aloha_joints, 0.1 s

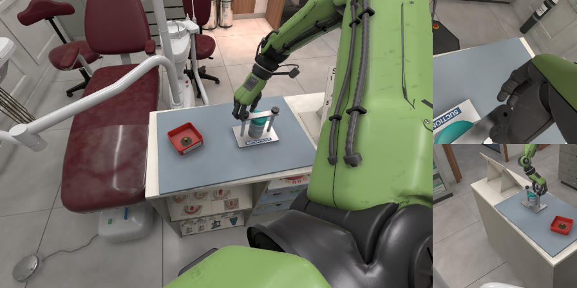R joints -54 135 81 57 46, 473 -380 157, 8 -9 -99, -14 98 -10, 36, tips 15 22 124, 24 72 126, 6 73 126, -10 42 63. Torso joints 693. Base. Camera 113 -38 639, 50 -30 -81, -52 -86 0
[-0.944, 2.358, 1.407, 0.986, 0.802, 0.37, 0.015, 0.022, 0.124, 0.024, 0.072, 0.126, 0.006, 0.073, 0.126, -0.010, 0.042, 0.063, 0.693, 0.000, 0.000, 0.000]

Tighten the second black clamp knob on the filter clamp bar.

[-1.028, 2.436, 1.297, 1.155, 0.588, 0.37, 0.015, 0.021, 0.124, 0.024, 0.072, 0.126, 0.006, 0.072, 0.125, -0.010, 0.040, 0.065, 0.693, 0.000, 0.000, 0.000]
